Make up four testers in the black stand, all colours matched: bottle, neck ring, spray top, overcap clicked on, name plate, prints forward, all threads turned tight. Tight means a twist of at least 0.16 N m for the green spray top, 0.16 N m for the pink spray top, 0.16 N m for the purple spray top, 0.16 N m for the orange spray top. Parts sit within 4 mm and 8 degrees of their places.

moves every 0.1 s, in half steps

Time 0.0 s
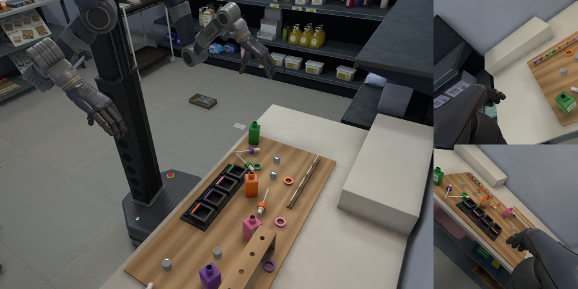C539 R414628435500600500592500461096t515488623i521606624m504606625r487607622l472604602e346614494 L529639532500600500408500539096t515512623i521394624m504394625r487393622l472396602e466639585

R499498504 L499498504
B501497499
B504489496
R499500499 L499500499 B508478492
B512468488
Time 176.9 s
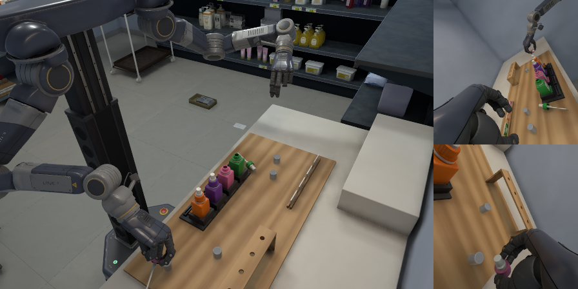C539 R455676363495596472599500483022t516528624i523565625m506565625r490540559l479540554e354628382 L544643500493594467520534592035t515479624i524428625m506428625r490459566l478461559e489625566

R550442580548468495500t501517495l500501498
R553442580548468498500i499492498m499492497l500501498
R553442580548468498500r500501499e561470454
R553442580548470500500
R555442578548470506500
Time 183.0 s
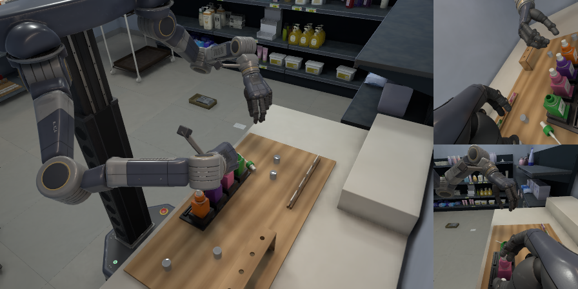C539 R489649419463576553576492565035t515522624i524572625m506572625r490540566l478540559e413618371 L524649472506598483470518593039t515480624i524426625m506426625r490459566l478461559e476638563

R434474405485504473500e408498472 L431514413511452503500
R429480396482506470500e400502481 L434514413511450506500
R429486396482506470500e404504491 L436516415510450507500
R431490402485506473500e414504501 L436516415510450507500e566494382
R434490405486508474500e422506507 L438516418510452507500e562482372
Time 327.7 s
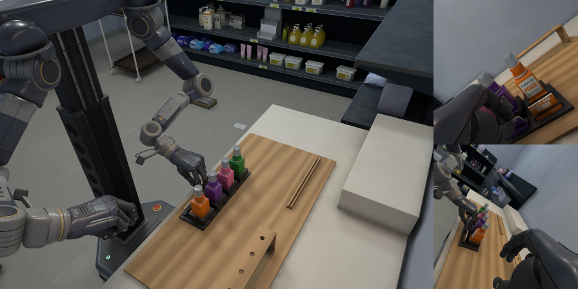C539 R440643358527594521574466557033t515523624i523571625m506571626r490540566l479539560e356625380 L477687429537590476423544547001t514461625i524446626m506445625r490457556l478458551e473647525

L506504500496504490500t500503500i500497500m500496500
L503502500496502493500t500504500i500496500m500495500
Lt500504500i500495500r500500503l500501504
Lr500501504l500501503
Lr500501507l501502505
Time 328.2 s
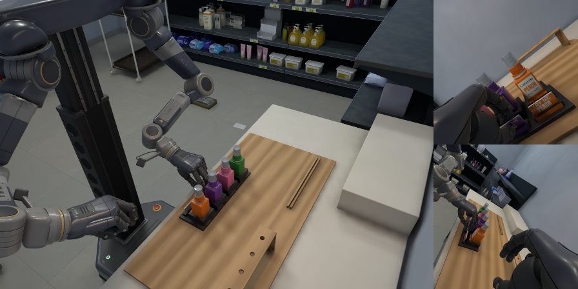C539 R440643358527594521574466557033t515523624i523571625m506571626r490540566l479539560e356625380 L478687429541587473427549548011t514466625i524441626m506440625r490459559l478459553e474647525

L500496503t501500500l500500503
L500486503r500501504l500499503
L499474504r500500502l500500502
L494462508501500504500r500500502l500500502e510494499
L490450515503500506500
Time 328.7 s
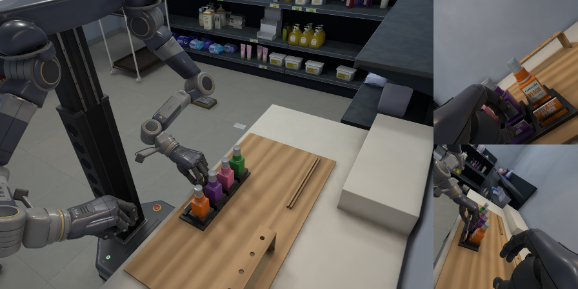C539 R440643358527594521574466557033t515523624i523571625m506571626r490540566l479539560e356625380 L477682429540588474426548548011t515466625i524440626m506440625r490460565l478460558e475646525

L488434531l501500501
L491422548501500501500l501501501
L494416559e522484526
L497416562e524482524
L498420561e520484523
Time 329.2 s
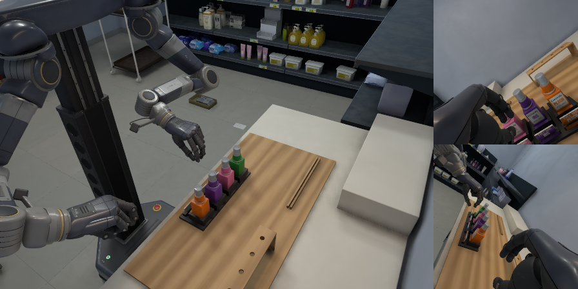C539 R440643358527594521574466557033t515523624i523571625m506571626r490540566l479539560e356625380 L475661441538589474425546548011t515466625i524440626m506440625r490460566l479461559e480643531

L498426558e515486518
L498440547
L500458531
L500480517
L499494507
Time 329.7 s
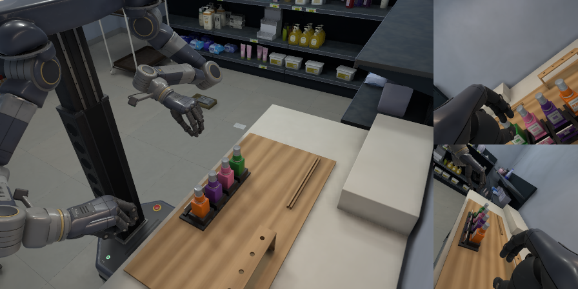C539 R440643358527594521574466557033t515523624i523571625m506571626r490540566l479539560e356625380 L474648452538589475425546548011t515466625i524440626m506440625r490460566l479461559e482641535

hold
hold
hold
hold
hold
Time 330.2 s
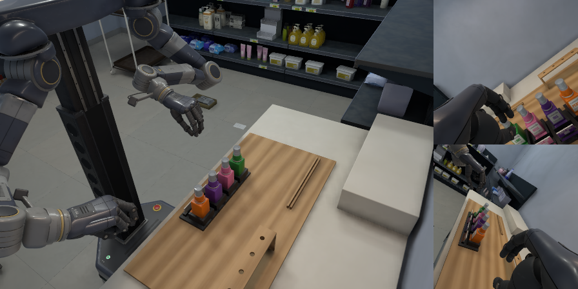C539 R440643358527594521574466557033t515523624i523571625m506571626r490540566l479539560e356625380 L474648452538589475425546548011t515466625i524440626m506440625r490460566l479461559e482641534

hold
hold
hold
hold
hold
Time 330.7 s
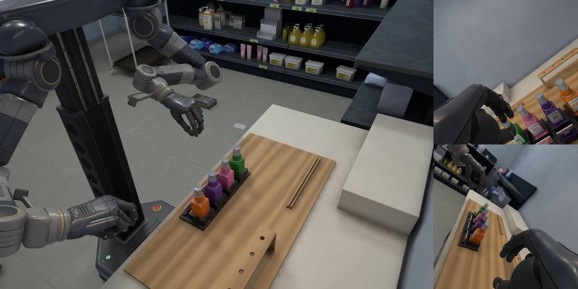C539 R440643358527594521574466557033t515523624i523571625m506571626r490540566l479539560e356625380 L474648452538589475425546548011t515466625i524440626m506440625r490460566l479461559e482641534

done
